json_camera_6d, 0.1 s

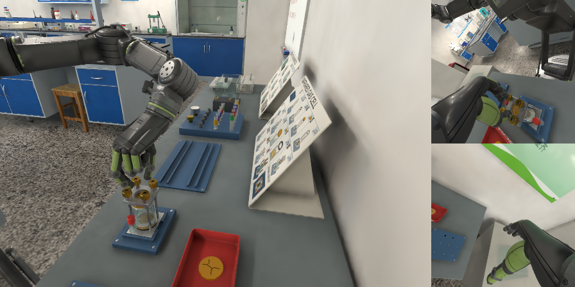R -298 15 56, -2 88 48, 90 22 -38, 96, tips 15 -12 123, 21 106 124, 4 106 125, -13 107 122, -28 104 102. L -163 71 521, 0 93 36, 74 -24 62, 26, tips 15 -26 125, 24 -67 125, 6 -67 125, -10 -40 66, -21 -40 59. Base. Camera 467, 1 -88 -48
{"right": {"position": [-0.298, 0.015, 0.056], "rotation": [0.439, -0.425, 0.792, 0.898, 0.223, -0.379], "gripper": 0.096, "thumb": [0.015, -0.012, 0.123], "index": [0.021, 0.106, 0.124], "middle": [0.004, 0.106, 0.125], "ring": [-0.013, 0.107, 0.122], "little": [-0.028, 0.104, 0.102]}, "left": {"position": [-0.163, 0.071, 0.521], "rotation": [-0.668, -0.269, 0.694, 0.744, -0.240, 0.624], "gripper": 0.026, "thumb": [0.015, -0.026, 0.125], "index": [0.024, -0.067, 0.125], "middle": [0.006, -0.067, 0.125], "ring": [-0.010, -0.040, 0.066], "little": [-0.021, -0.040, 0.059]}, "base": [0.000, 0.000, 0.000]}

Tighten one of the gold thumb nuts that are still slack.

{"right": {"position": [-0.298, 0.014, 0.056], "rotation": [0.439, -0.426, 0.791, 0.898, 0.223, -0.378], "gripper": 0.096, "thumb": [0.015, -0.012, 0.123], "index": [0.021, 0.106, 0.124], "middle": [0.004, 0.106, 0.125], "ring": [-0.013, 0.107, 0.122], "little": [-0.028, 0.104, 0.102]}, "left": {"position": [-0.152, 0.067, 0.529], "rotation": [-0.933, -0.079, 0.351, 0.355, -0.365, 0.861], "gripper": 0.026, "thumb": [0.015, -0.026, 0.125], "index": [0.023, -0.066, 0.125], "middle": [0.006, -0.067, 0.125], "ring": [-0.010, -0.040, 0.066], "little": [-0.021, -0.039, 0.060]}, "base": [0.000, 0.000, 0.000]}
